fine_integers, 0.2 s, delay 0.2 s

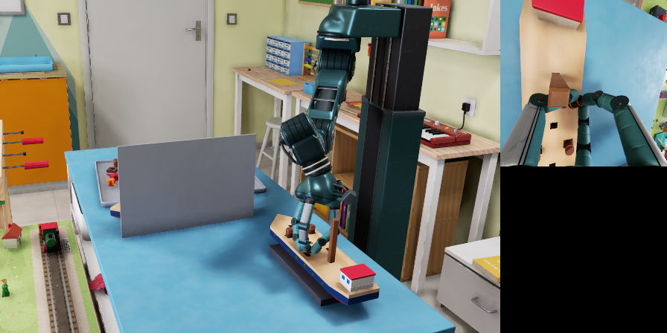R 342 586 90, 27 31 -91, 95 -22 21, 10, tips 0 -17 152, 5 3 147, -13 8 152. Base. Camera 690 1545 624, -21 -92 -34, -98 21 3
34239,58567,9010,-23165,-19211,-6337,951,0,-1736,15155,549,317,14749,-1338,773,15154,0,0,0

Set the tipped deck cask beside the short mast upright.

33751,57871,9375,-22800,-16483,-12019,0,0,-519,14573,65,26,14366,59,-126,14274,-1,0,1
